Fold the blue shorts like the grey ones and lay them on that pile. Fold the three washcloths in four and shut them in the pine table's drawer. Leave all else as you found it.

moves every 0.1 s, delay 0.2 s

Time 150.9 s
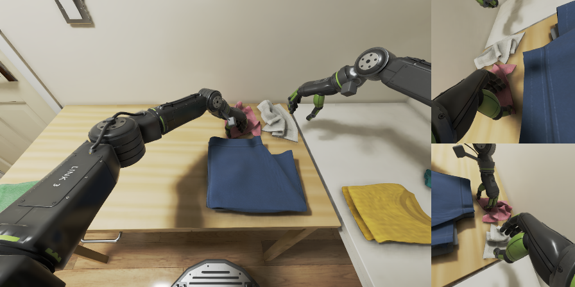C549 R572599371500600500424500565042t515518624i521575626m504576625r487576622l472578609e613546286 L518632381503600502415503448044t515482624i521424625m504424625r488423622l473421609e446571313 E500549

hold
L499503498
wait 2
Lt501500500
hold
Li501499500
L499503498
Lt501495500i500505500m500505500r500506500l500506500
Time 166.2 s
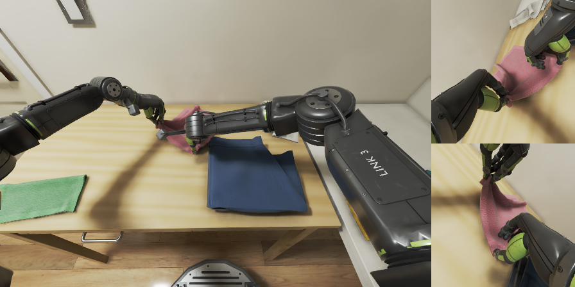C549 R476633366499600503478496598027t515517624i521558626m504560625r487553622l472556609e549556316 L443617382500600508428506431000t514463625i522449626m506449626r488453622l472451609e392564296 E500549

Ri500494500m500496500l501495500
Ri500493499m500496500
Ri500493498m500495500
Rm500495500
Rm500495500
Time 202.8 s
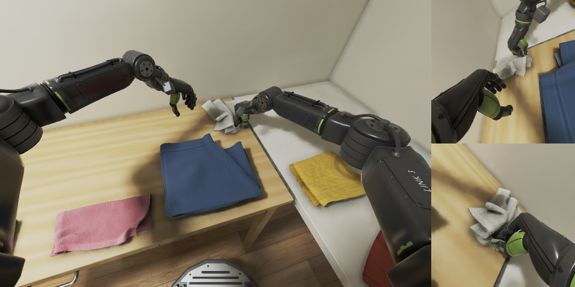C549 R525633396498600503450497587001t516534625i522549625m505550626r487547622l472549609e577570310 L469603382499600503427501432044t515483624i521424625m504423626r488423622l472422609e405554306 E500549

hold
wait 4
R501496498500499500500
R502487498501498499500
R504479498501497499500m500488494
R506474498501497499500
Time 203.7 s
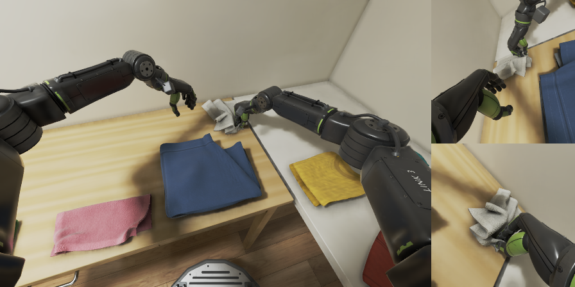C549 R525632395498600503449497586001t516534625i522549625m505550626r487547622l472549609e578569310 L469603382499600503427501432044t515483624i521424625m504423626r488423622l472422609e405554306 E500549

R509473499501496500500
R510474500501495500500t504541480
R512474501500494500500
R514476501500494500500
R516481501501494500500
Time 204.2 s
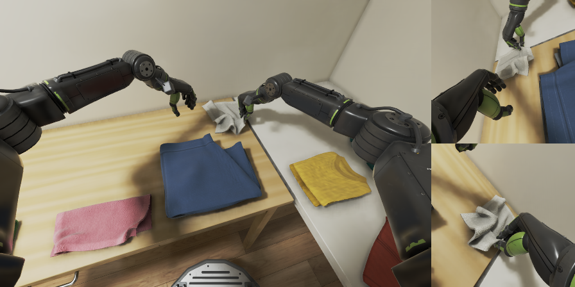C549 R529620395499600505444496583000t516535625i522549625m502549625r487547622l472549609e582564309 L469603382499600503427501432044t515483624i521424625m504423626r488423622l472422609e405553306 E500549

R518485501501494500500
R520490501501494500500t504540480
R521494501501495500500e504497498
R522497500501495500500
R522497500501495500500
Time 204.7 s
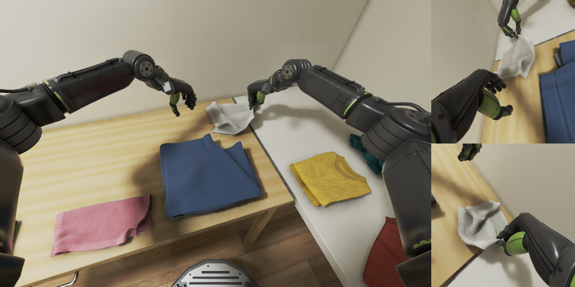C549 R537611397499600506434495575000t516535625i522550626m502549626r487547622l472549609e586562308 L469603382499600503427501432044t515483624i521424625m504423626r488423622l472422609e405553306 E500549

R517499499501496500500
R513499499
R507498499500499499500
hold
hold
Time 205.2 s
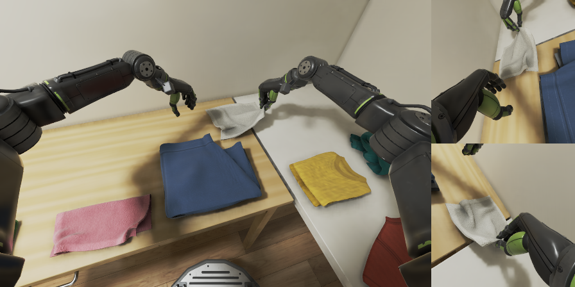C549 R547611397498600507429494570000t516536625i522550626m502549626r487547622l472549609e588562306 L469603382499600503427501432044t515483624i521424625m504423626r488423622l472422609e405553306 E500549

hold
hold
hold
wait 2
L508499499500499500500
L517499499500498500500
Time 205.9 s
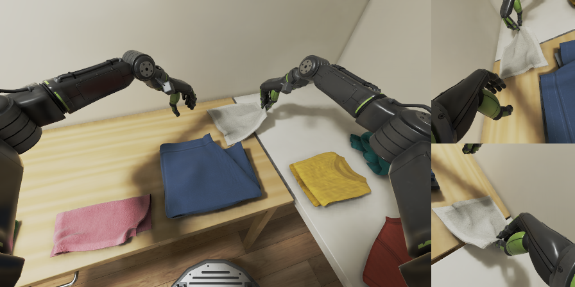C549 R548611397499600507429494570000t516536625i522550626m502549626r487547622l472549609e588562306 L469603382499600503427501432044t515483624i521424625m504423626r488423622l472422609e405553306 E500549

L525500499501496500500e516496508
L530500499501496500500e519495509
L532501499500496500500e522497509
L531501498500495500500e524497510
L530502497500495500500e521498507
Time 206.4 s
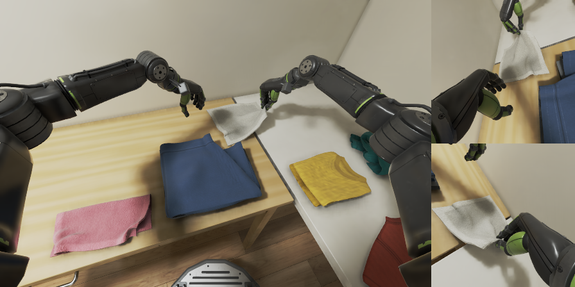C549 R548611397499600507429494570000t516536625i522550626m502549626r487547622l472549609e588562306 L479604382499600504430502428044t515483624i521424625m504423626r488423622l472422609e411552309 E500549

L529501496501496499500e522499508
L528504496501496499500
L527506495500496500500
L527507495500496499500
L527512494501496499500
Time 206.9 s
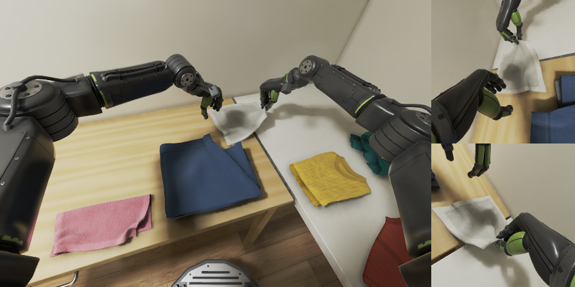C549 R548611397499600506429494570000t516536625i522550626m502549626r487547622l472549609e588562306 L496605381499600504437502423044t515483624i521424625m504423626r488423622l472422609e422551313 E500549

L526517493501496499500
L524519492501496499500
L518521492500496499500e517509502
L513523492500497499500e515510502
L509522493500497499500
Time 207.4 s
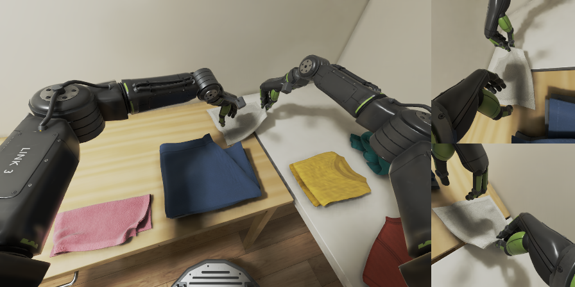C549 R548610397499600507429494570000t516536625i522550626m502549626r487547622l472549609e588562306 L510613379500600504443503418044t515483624i521424625m504423626r488423622l472422609e433554315 E500549

L505522493500498499500
L503518495500498499500
L501514496
L500506497
L499501498
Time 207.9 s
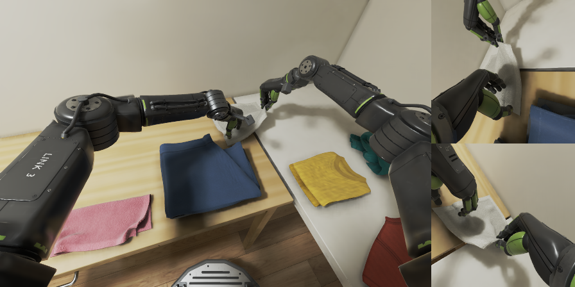C549 R548611397499600507429494570000t516536625i522550626m502549626r487547622l472549609e588562306 L515626375501600503447504415044t515483624i521424625m504423626r488423622l472422609e437560315 E500549

hold
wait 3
L498499499
hold
hold
hold
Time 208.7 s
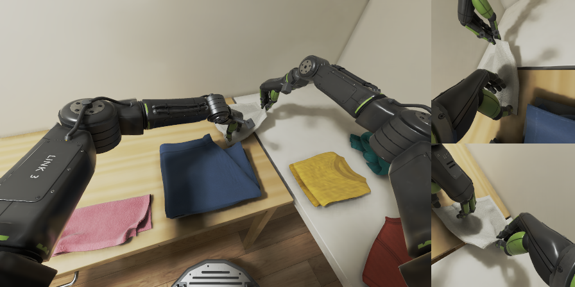C549 R548611397498600507429494570000t516536625i522550626m502549626r487547622l472549609e588562306 L515628375501600504447504415044t515483624i521424625m504423626r488423622l472422609e437561315 E500549

R498502498 L499500499
R497506498 L499502498
R496509498 L499504498
R496511498 L499506498
R497511498 L499506498500500499500
R497510498501501501500 L499505498
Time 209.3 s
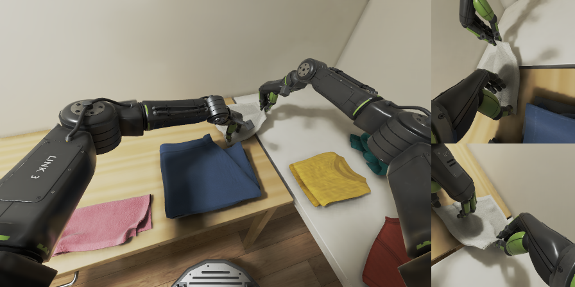C549 R547613397498600507429494570000t516536625i522550626m502549626r487547622l472549609e587564306 L515629375501600503447504415044t515483624i521424625m504423626r488423622l472422609e437562315 E500549

R497507498 L499503499
R498505498500500500500 L499502499
hold
hold
hold
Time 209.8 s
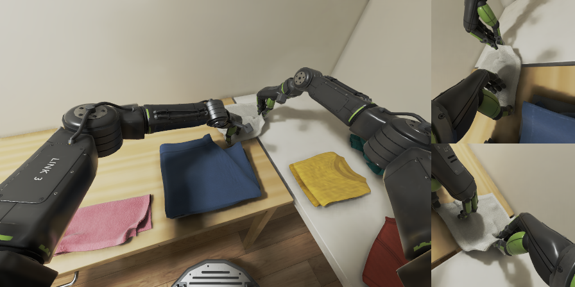C549 R546619397498600507429493570000t516536625i522550626m502549626r487547622l472549609e587567306 L515632375502600503447504415044t515483624i521424625m504423626r488423622l472422609e437564315 E500549

hold
hold
R498499498
hold
hold
R499498499
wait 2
L499500499
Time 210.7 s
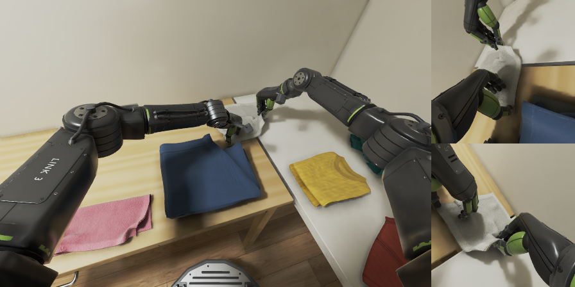C549 R546619397498600507429493570000t516536625i522550626m502549626r487547622l472549609e587567306 L515632375502600503447504415044t515483624i521424625m504423626r488423622l472422609e437564315 E500549

L499502499
L500503498
L499503498
L499503499
hold
hold
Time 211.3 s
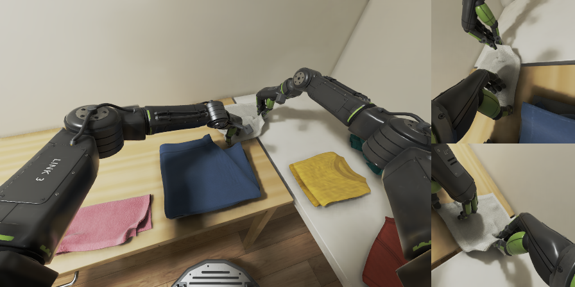C549 R546619397498600507429493570000t516536625i522550626m502549626r487547622l472549609e587567306 L515633375502600503447504415044t514482624i521424625m504423626r488423622l472422609e438565315 E500549

Lt501500500
Lm500500499
hold
L499503498
hold
Lt501495500i500504500m500504500r500505500l500505500
L499503499
Li500504500r500505500l500505500
Li500504500m500504501r500505500l500505500
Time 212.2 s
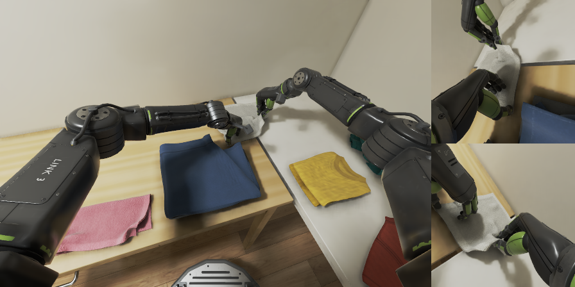C549 R546619397498600507429493570000t516536625i522550626m502549626r487547622l472549609e587567306 L515633375502600503447504415042t514482624i521426625m504425625r488426622l472424609e438565315 E500549

R499499499 Lt501496500i500504500r500505500l500505500
Lt501495500i500504500m500504500r500505500l500505500
Lt501500500i500504500m500505500r500505500l500505500
Li500504500m500505500r500505500l501506500
Li500505500m500505500r500505500l501506500
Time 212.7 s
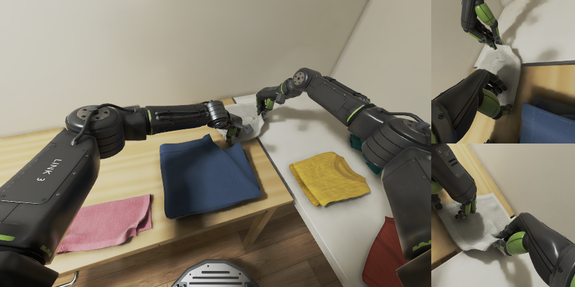C549 R546619397498600507429493570000t516536625i522550626m502549626r487547622l472549609e587567307 L516633375502600503447504415034t514480624i521431625m504431625r488433622l472432609e438565315 E500549

Li500505500m500505500r500505500l500506500
Li500505500m500505500r500505500l500505500
Li500505500m500505500r500505500l500506500
Li500505500m500505500r500505500l500506500
Li500505500m500505500r500505500l500506500
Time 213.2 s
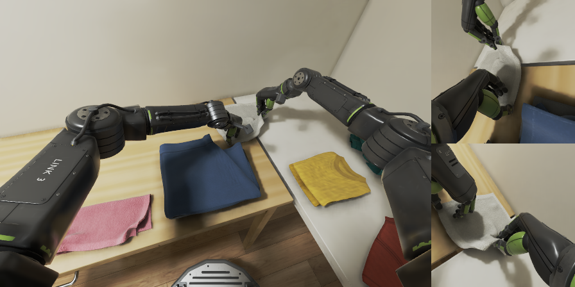C549 R546619397498600507429493570000t516536625i522550626m502549626r487547622l472549609e587567306 L516633375502600503447504415028t514481624i521438625m504439625r488441622l472441609e438565315 E500549

Li500506500m500505500r500505500l500506500
Li500506500m500505500r500505500l500505500
L498504498i500506500m500505500r500506500
Li500507499m500505500
Li500507498m500505500
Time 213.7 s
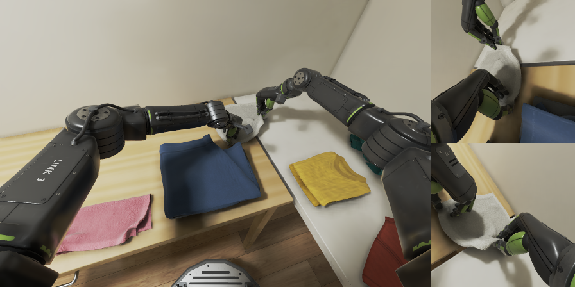C549 R546619397498600507429493570000t516536625i522550626m502549626r487547622l472549609e587567306 L516633375502600504447504415020t515481624i521446626m504447626r488450622l472451610e438565315 E500549

Lm500505500
Lt501481497i499507497m500503498
L499503498t503468491i498513494m500505496
L499503499t504460485i498517491m501507495
Lt504469487i497516491m501508496
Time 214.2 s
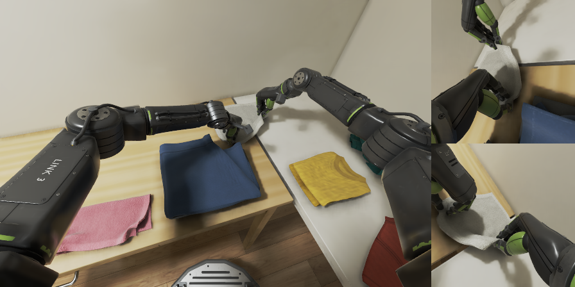C549 R546619397498600507429493570000t516536625i522550626m502549626r487547622l472549609e587567306 L515633375502600503447504415004t515473623i520455623m504453624r488453622l472451610e438565315 E500549

L499502499i497514492m501508497
Lt505476489i497515492
L499503499t505476489m500508496
L499503500t506476489
Lt506475488i497516491
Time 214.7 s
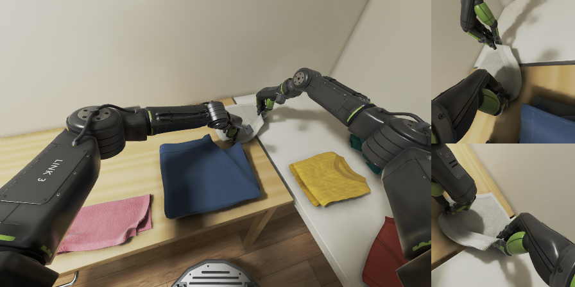C549 R546619397498600507429493570000t516536625i522550626m502549626r487547622l472549609e587567306 L516634376502600504447504415000t513459620i521456623m504456623r488453622l472451610e438565315 E500549

hold
L500504499
hold
L500503500
hold
hold
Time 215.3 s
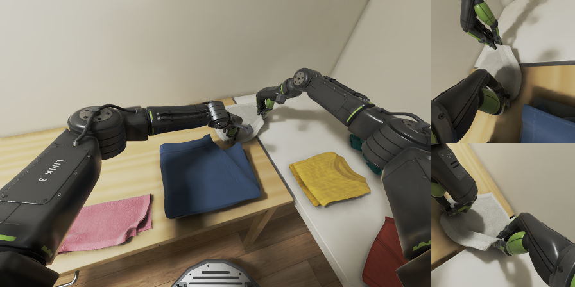C549 R546619397498600507429493570000t516536625i522550626m502549626r487547622l472549609e587567307 L516634376502600504447504415000t514460621i521455624m506455624r488453622l472451610e439566315 E500549

hold
L500503499
hold
L499503499
hold
L499504499
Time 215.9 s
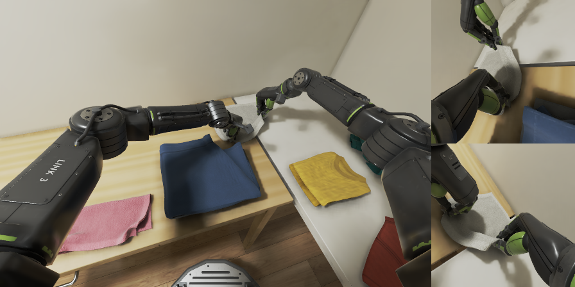C549 R546619397498600507429493570000t516536625i522550626m502549626r487547622l472549609e587567307 L516633377502600504447504415000t514460621i521455624m506455624r488453622l472451610e440566315 E500549

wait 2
L499498499
L499493500
L498490501
L498487501
L498486501
L498487501
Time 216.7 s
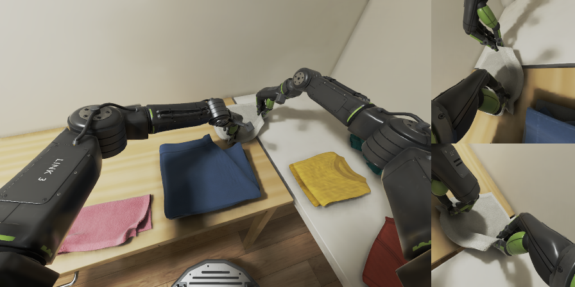C549 R546619397498600507429494570000t516536625i522550626m502549626r487547622l472549609e587567306 L516632377502600503447504415000t514458621i521454624m507455624r488453622l472451610e439565314 E500549

L499490501
L499495500i498514492m498504496r500496500l500497500
Ll500496500
L499499499i498515492m499505496
L499499498t505484493i499509495m500500498r499495501l499494500
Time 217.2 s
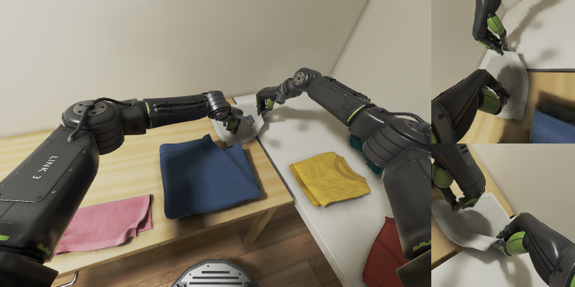C549 R546619397498600507429493570000t516536625i522550626m502549626r487547622l472549609e587567306 L516627378502600503447504415000t513457620i521453624m505454624r488451622l472450609e438562315 E500549

L499499497t503505500i501490501m499484503r499485501l499487501
L498500496t501525503i502474502m499476502r500474501l499478501
L498501496t501530504i502469503m499476502r501481499l501479500
L499501496i501479501m501487500r501491499l501486499
L499500496501499500500i500492499m501490500r500494499l501493499
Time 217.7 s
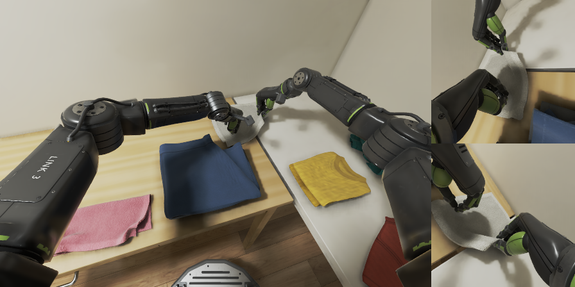C549 R546619397498600507429493570000t516536625i522550626m502549626r487547622l472549609e587567306 L516627377502600503447504415008t515463621i521442626m503439626r487435623l471434611e438562315 E500549

L498500496
L498500497
L498500497t501500500m500499499
L498500496500500499500t501499500i499501499
L499501496t501499501
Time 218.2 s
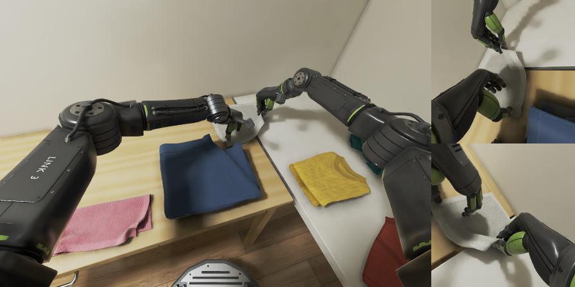C549 R546619397498600507429493570000t516536625i522550626m502549626r487547622l472549609e587567306 L515628376502600504448505415050t514486624i522421626m504421626r487421622l472420610e437563315 E500549

L499501497
L499500496500499500500
L498500496
hold
hold
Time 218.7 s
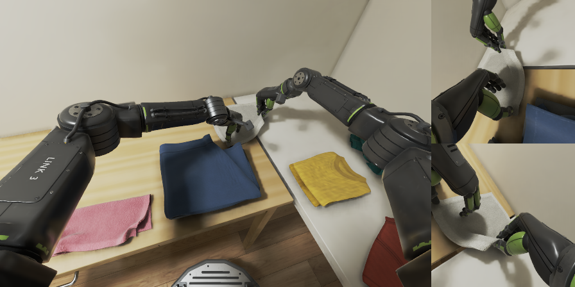C549 R546619397498600507429493570000t516536625i522550626m502549626r487547622l472549609e587567306 L515628374503600504449505414049t515485625i521422625m504421625r487421622l472420610e436563315 E500549

hold
L499501498
L500503498
L499505499
L499504499
L499504499
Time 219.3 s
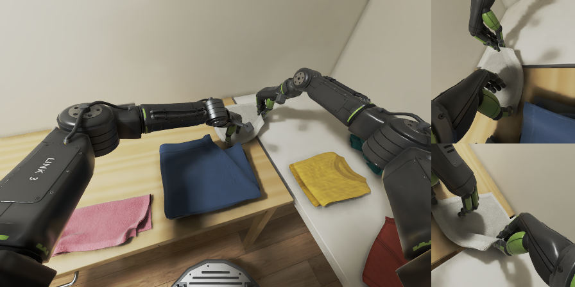C549 R546619397498600507429493570000t516536625i522550626m502549626r487547622l472549609e587567306 L515630374503600504449505414049t515485625i521422625m504421625r487421622l472420610e436564314 E500549

L500504498
hold
L499500499
hold
Lt500500499
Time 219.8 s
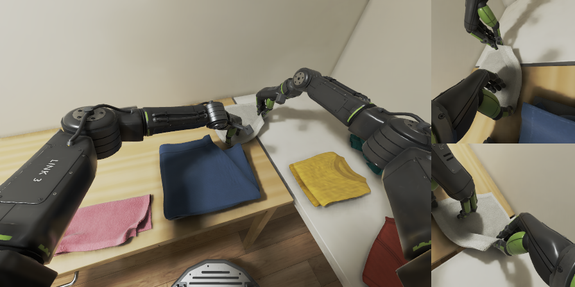C549 R546619397498600507429493570000t516536625i522550626m502549626r487547622l472549609e587567306 L515632374503600504449505414048t515485625i521422625m504421625r487421622l472420610e436565314 E500549

hold
L499501499
L499502499
L499503499
L499503499
Lt500501501
L499503499
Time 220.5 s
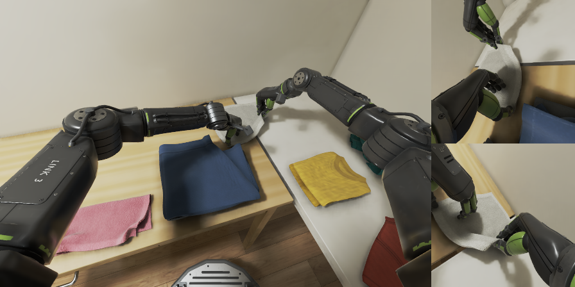C549 R546619397498600507429493570000t516536625i522550626m502549626r487547622l472549609e587567306 L515633374503600504449505414048t515484624i521422625m504421625r487421622l472420610e437566314 E500549

hold
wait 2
Lt500495500i500505500m500505500r500505500l500503500
hold
Lm500505500r500505500l500503500
Li500504500m500505500r500505500l500503500
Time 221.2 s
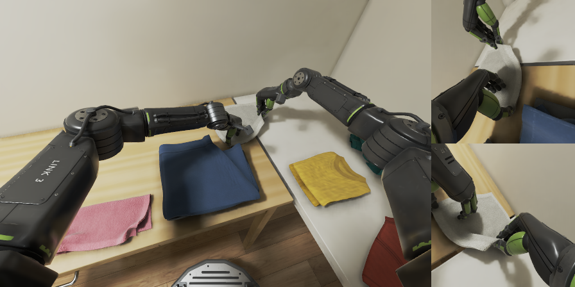C549 R546619397498600507429493570000t516536625i522550626m502549626r487547622l472549609e587567306 L515633374502600504449505414047t515485624i521423625m504422625r487422622l472420610e437566315 E500549

Lt500495500i500504500m500505500r500505500l500503500
L499503500t501500500i500504500m500505500r500506500l500504500
Li500504500m500505500r500506500l500504500
Li500504500m500505500r500506500l500504500
Lt500499500i500504500m500505500r500506500l500505500
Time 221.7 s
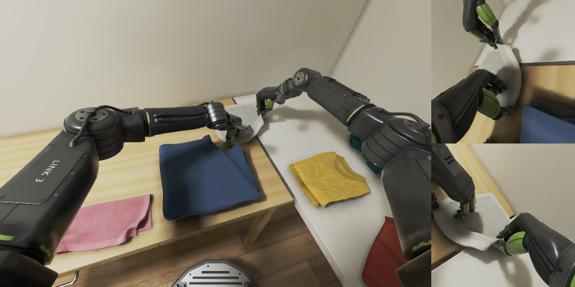C549 R546619397498600507429493570000t516536625i522550626m502549626r487547622l472549609e587567307 L515633375502600504449504414039t515484624i521430625m504430625r487431622l472426610e437566315 E500549

Li500504500m500505500r500506500l500505500
Li500504500m500505500r500506500l501506500
Li500504500m500505500r500506500l501506500
Li500505500m500505500r500506500l500506500
Li500505500m500506500r500506500l500506500
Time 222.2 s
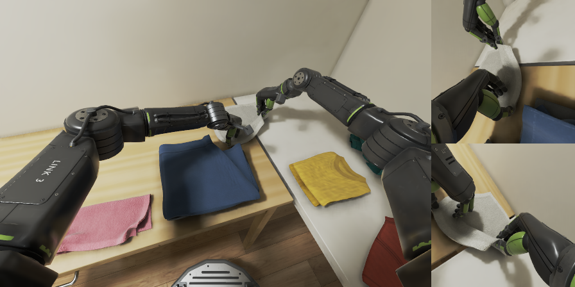C549 R546619397498600507429493570000t516536625i522550626m502549626r487547622l472549609e587567306 L515633375502600504449505414033t515485624i521436625m504438625r487440622l472433610e437566315 E500549

L498504498i500505500m500506500r500506500l500506500
Li500506500m500506500r500506500l500506500
Li500506500m500506500r500505499l500506499
Li500507499m500506499l500506499
Li500508499m500507499l500506500
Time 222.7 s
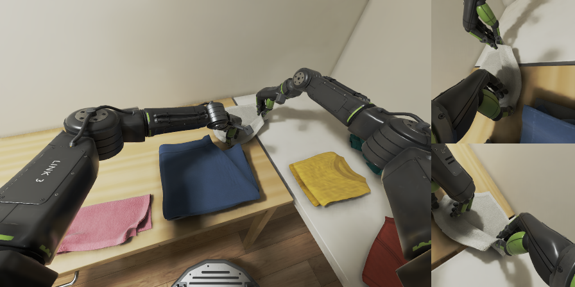C549 R546619397498600507429493570000t516536625i522550626m502549626r487547622l472549609e587567306 L515633375503600504449505414026t515485624i521442626m504445626r487450622l472443610e437566315 E500549

Li500507499
Li500507498
Lt501479497i499509497m501504498
Lt503465492i499514494m501507496
Lt504458485i498517491m501511494
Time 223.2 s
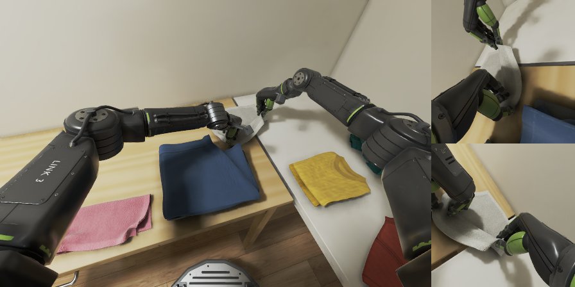C549 R546619397498600507429493570000t516536625i522551626m502549626r487547622l472549609e587567306 L515633375503600504449505414017t515484624i521452625m504452626r487453621l472451609e437566315 E500549

L498503499t504466486i498518491
L499503499
Lt504467486
L499504499t504466485
hold
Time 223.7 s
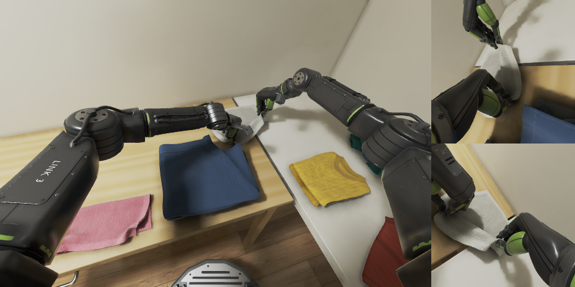C549 R546619397498600507429493570000t516536625i522551626m502549626r487547622l472549609e587567306 L515633375503600504449505414001t516470623i521454624m506454625r487453621l472451609e437566315 E500549

L500503499t504466485
hold
L500504500
hold
L499503499m499509495
L499503499
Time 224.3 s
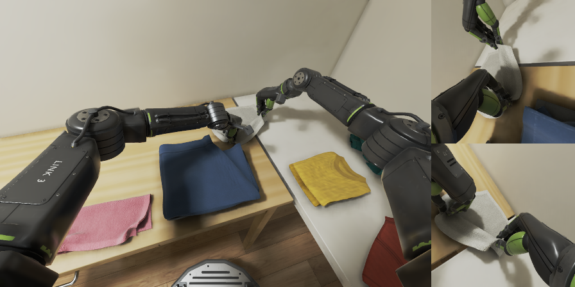C549 R546619397498600507429493570000t516536625i522551626m502549626r487547622l472549609e587567307 L516633375503600504449505414000t516469623i521454624m506454625r487453621l472451609e438567315 E500549

L499503500
L500503500
hold
hold
L499503500
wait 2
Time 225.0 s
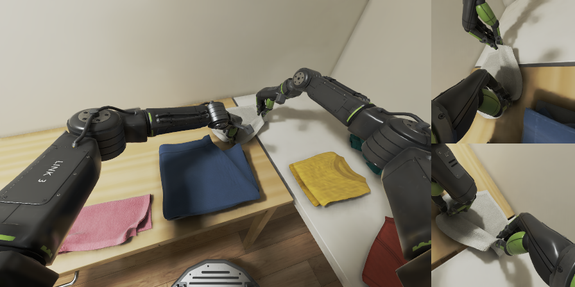C549 R546619397498600507429493570000t516536625i522551626m502549626r487547622l472549609e587567307 L516633376503600504449505414000t516469623i521454624m506454625r487453621l472451609e438567315 E500549

hold
L499504499
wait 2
R501498501 L498493502
R502496502500501500500 L498483506501500501500
R503492503 L497473510502500502500t504466485
R503489502500502499500 L496468511
R502487501 L496466512501500502500
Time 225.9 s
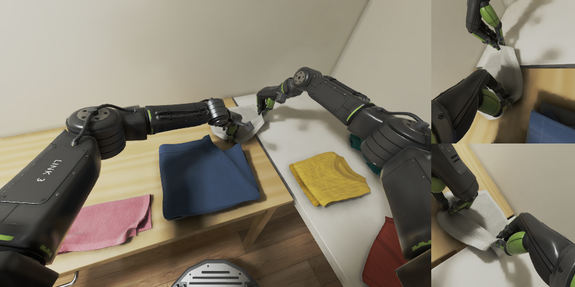C549 R546619397498600507430493571000t516536625i522551626m502549626r487547622l472549609e586566306 L515630377502600505449505414000t516469623i521454624m506454625r487453621l472451609e438565315 E500549

R501486500500502500500 L495468511502500502500
R499483499501502500500 L495468510502501502500e505483502
R498480498502502500500 L493468511502501501500e502482501
R496476497502503501500 L492467509502501500500
R495472497502503501500 L488468509502501500500
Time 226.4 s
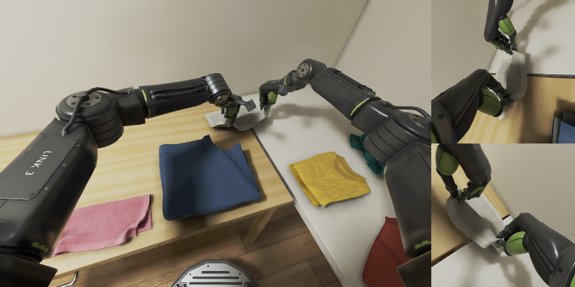C549 R548612399498600507432494573000t516536625i522551626m502549626r487547622l472549609e587563307 L513614384498600507448505415000t516469623i521454624m506454625r487453621l472451609e439556315 E500549

R493469497502503501500 L486468508502501501500
R492468496501503501500 L485468506502501501500
R491467496501503501500 L485468504502501501500
R490466496502503501500 L485468503
R489468495502502501500 L485469500502501500500
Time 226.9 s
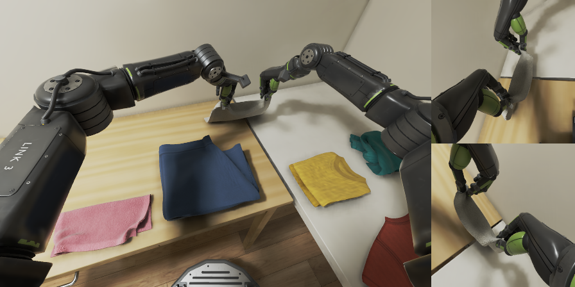C549 R545598398497599511436490576000t516536625i522551626m502549626r487547622l472549609e591557305 L508597389497599511447508416000t516469623i521454624m506454625r487453621l472451609e436549315 E500549

R489469495502502500500e499483500 L485470498502501500500e488485496
R488471495502503500500e498482500 L484471496502501500500
R487471493503503500500 L483471495503501500500
R485472491503502499500 L482472495503501499500
R483473490502502499500 L481472495502501499500
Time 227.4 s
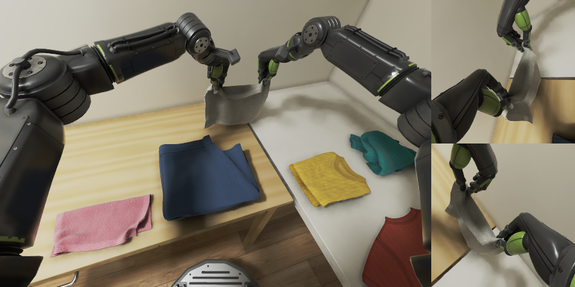C549 R540581396497599515441486579000t516536625i522551626m502549626r487547622l472549609e591548305 L500580390497599515445511417000t516468623i521453624m506453625r487453621l472451609e429540313 E500549

R481474488502502499500 L479473494502501499500
R480473487503502500500 L478473493503501499500
R479473486503502500500 L477473492503501499500e480490491
R478474485502502499500 L477474492502501500500e483489491
R478476485502502499500 L478476493502501500500
